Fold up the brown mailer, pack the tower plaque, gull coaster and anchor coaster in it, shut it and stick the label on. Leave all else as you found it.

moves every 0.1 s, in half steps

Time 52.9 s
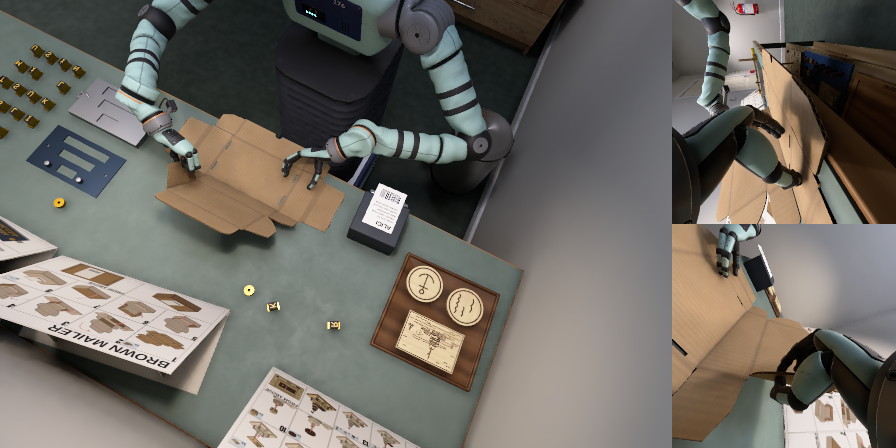C569 R434731366510585448581463454000t512526591i517537589m505539555e405718466 L499752376461567437589509456057t503494604i513424604m503424605e609725393

R475516479486490471500
R475518477486490471500
R475520477486492471500t505513493i501494496m500500498
R477522477489492473500
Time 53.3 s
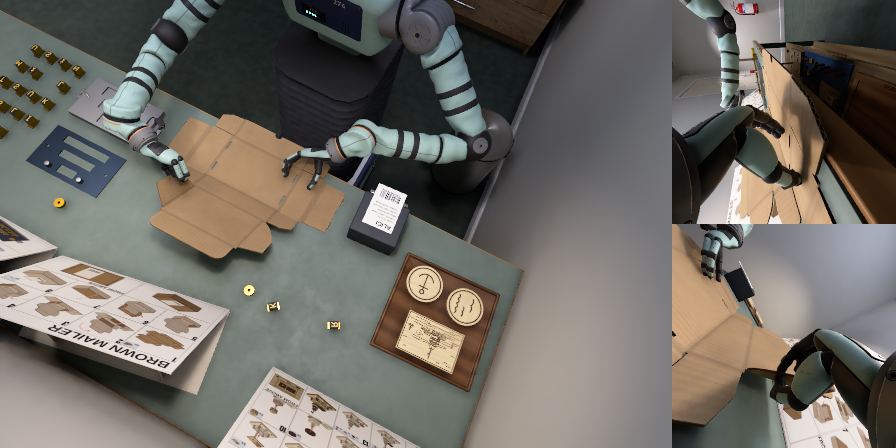C569 R430735361533574442573441465000t512526592i517538589m505538554e411724462 L499752376461567437589509456057t503494604i512424604m503424605e609726393

R481524481491492474500
R483524483491494476500
R487518489495496484500
R494508494
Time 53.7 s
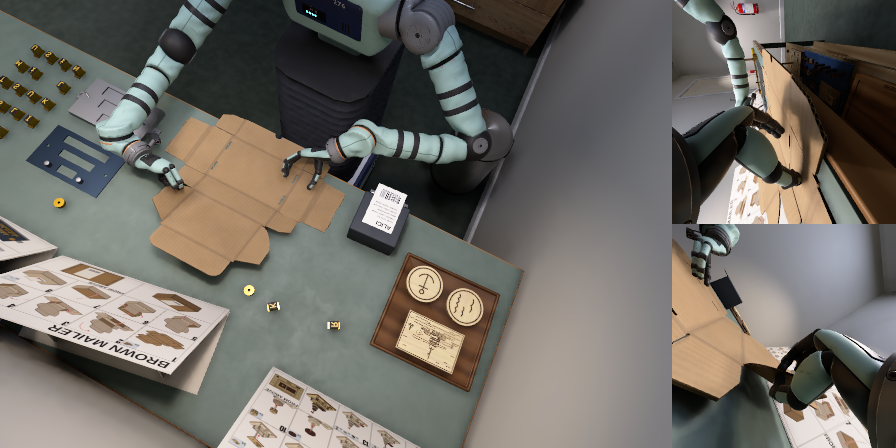C569 R427739358546565440564428472000t513526591i517538590m505538553e417724455 L499752376461567437589509456057t503493604i512424604m503424605e609726393

R496500498500500500500
hold
hold
R496502500t502506497i501496497
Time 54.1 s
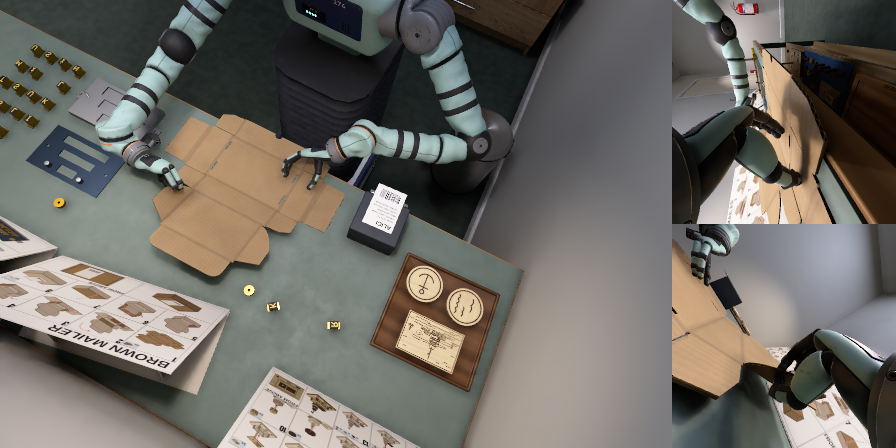C569 R427739357546565439564428473000t514527591i517538590m505538553e418724454 L499752376461567437589510456057t503493604i512424604m503424605e609726393

R492502500t499500500i500499500
R488500505502500500500t500499500i500501500
R482496509t500498500
R475490517t500498499i500502500
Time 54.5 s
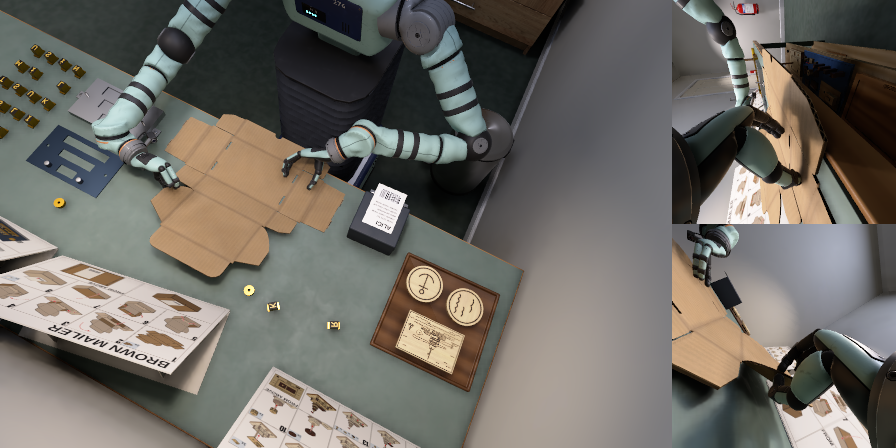C569 R425739359546565440564428472001t514525592i517540591m505538553e417724455 L499752376461567437589510456057t503493604i512424604m503424605e609726393

R469486524t500497499i500502500
R463482526t500493499i499512501m500499503
R461480526502500500500t500489500i498518501m500498506
R473490517514506495500t499488501i497522501m500498506
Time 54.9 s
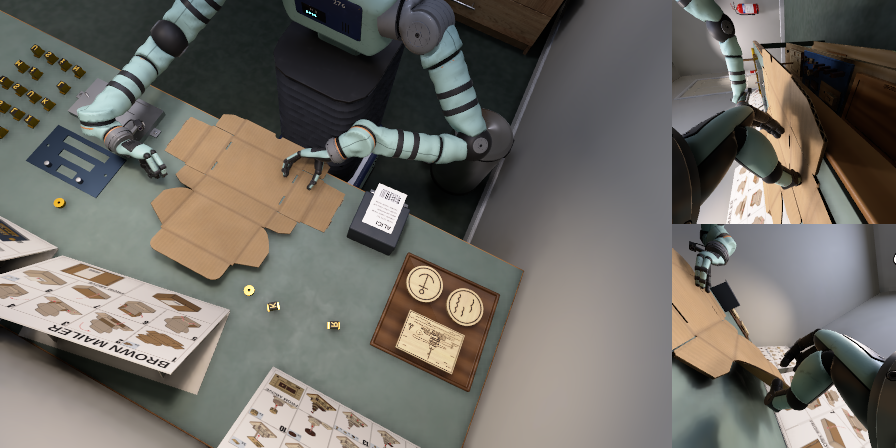C569 R416735365546566441564429470016t513516591i516553591m505537557e412723459 L499752376461567437589510456057t503494604i512424604m503424605e609725393

R488498505526514491500t499486507i497521501m500499506
R492502498529518488500t500485511i498519507
R492502498529518488500t500483512i499518513
R494502498529518488500t501484507i500518511m500500501
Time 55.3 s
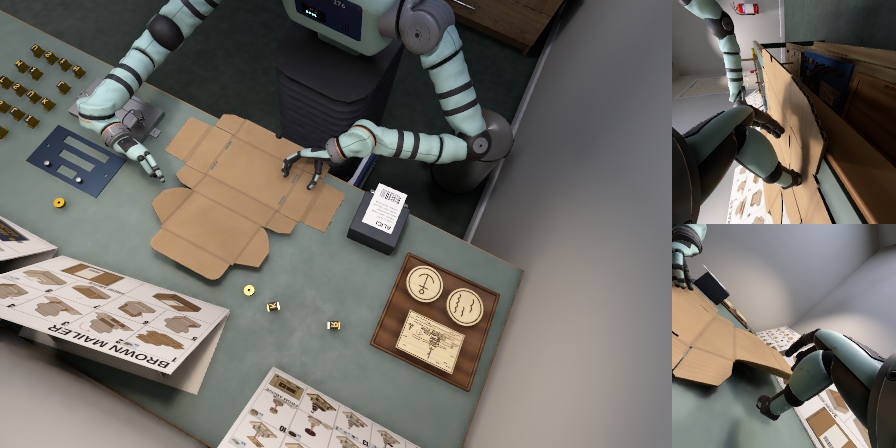C569 R415736366545575450552433447048t513497604i513579602m505536561e409722463 L499752376461567437589510456057t503494604i512424604m503424605e609725393

R494502498529518488500t500490502i500514505
R492504498529518488500t500495499m500500501
R492504498529518488500
R494502496529518488500e480476507
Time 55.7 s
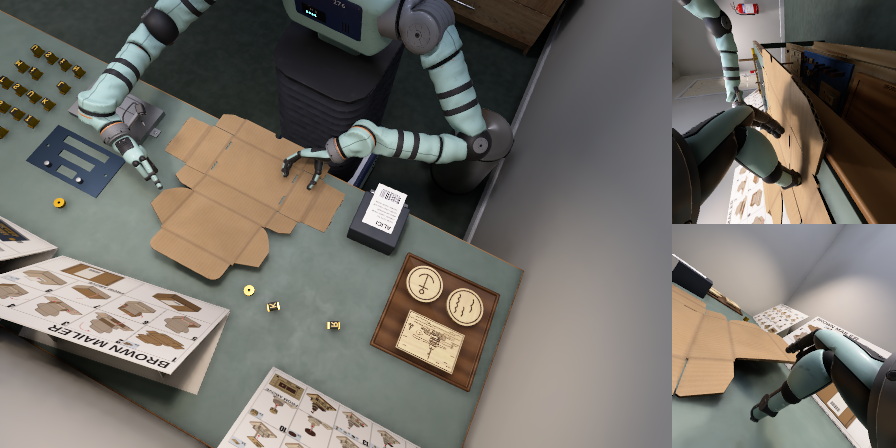C569 R413737366545581462538444426059t513490603i513587604m505536562e406720466 L499752376461567437589510456057t503494604i512424604m503424605e609725393

R492502496530518490500
R492502498530518490500
R492502498531518488500
R492502498529516488500
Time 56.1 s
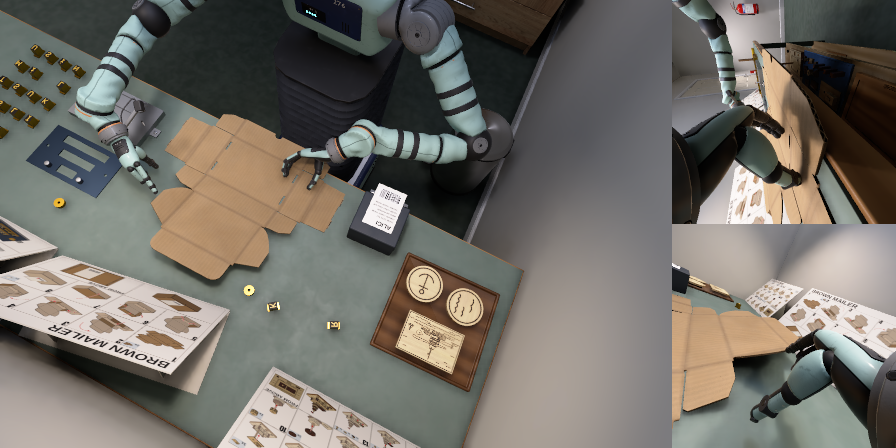C569 R412737366548584475522461411059t513490603i513587604m505536562e402714466 L499752376461567437589510456057t503494604i512424604m503424605e609725393

R492504498529518488500
R492502496529518488500
R492502496530518490500
R492504498530518490500
